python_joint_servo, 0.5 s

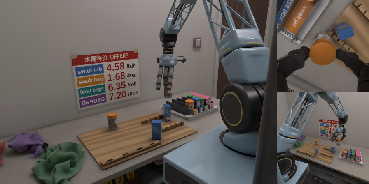R joints 29 29 3 97 0 56 -147, 664 -295 208, -1 3 -100, -52 86 3, 47, tips 0 -37 176, 30 104 172, 0 33 178, -30 99 175. Torso joints 499. Camera -156 552 499, 76 -58 -28, -62 -79 -4
arm.servo_j([0.504, 0.500, 0.055, 1.689, -0.006, 0.975, -2.567])
arm.gripper.move(0.047)
arm.move_thumb(0.000, -0.037, 0.176)
arm.move_index(0.030, 0.104, 0.172)
arm.move_middle(0.000, 0.033, 0.178)
arm.move_ring(-0.030, 0.099, 0.175)
torso.move(0.499)

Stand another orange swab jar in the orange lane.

arm.servo_j([0.612, 0.548, 0.014, 1.622, 0.009, 0.985, -2.627])
arm.gripper.move(0.032)
arm.move_thumb(0.000, -0.028, 0.174)
arm.move_index(0.030, 0.095, 0.176)
arm.move_middle(0.000, 0.020, 0.175)
arm.move_ring(-0.030, 0.098, 0.175)
